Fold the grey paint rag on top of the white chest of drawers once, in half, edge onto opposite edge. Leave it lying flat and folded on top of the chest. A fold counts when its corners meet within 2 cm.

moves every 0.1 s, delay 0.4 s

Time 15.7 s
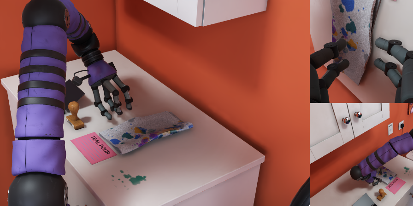C531 R475676533545577455446564555043t519470647i518529647m482529647r482471647e443593486

hold
hold
hold
hold
hold
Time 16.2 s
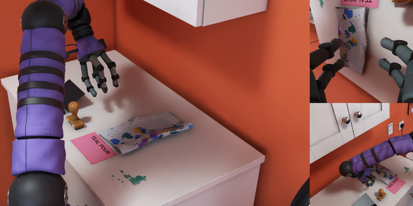C531 R466663539538579452451562562058t519462647i518537647m482537647r482463647e441595488

hold
hold
hold
hold
hold
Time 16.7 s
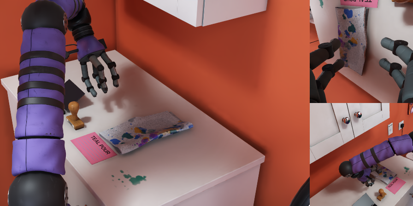C531 R466663539538578451451562562059t519462647i518537647m482537647r482463647e441596488

hold
hold
hold
hold
hold
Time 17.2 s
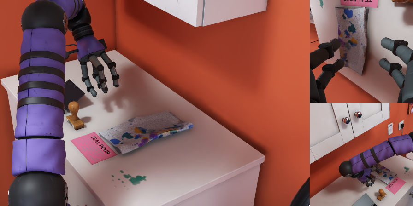C531 R466663539538578451451562562059t519462647i518537647m482537647r482463647e441596488

done
